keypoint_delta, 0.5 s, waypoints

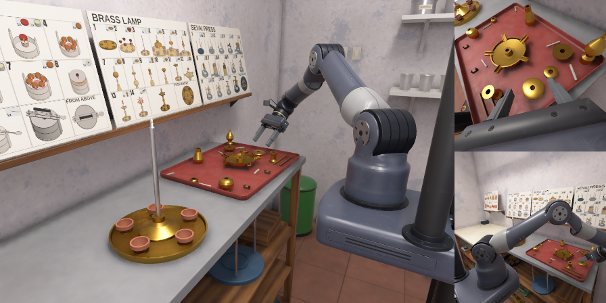R 146 366 1260, -57 72 -40, -57 0 82, 73. Base. Camera 427, 0 31 95, 100 0 0

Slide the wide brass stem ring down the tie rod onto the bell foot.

R490514493 B500499500
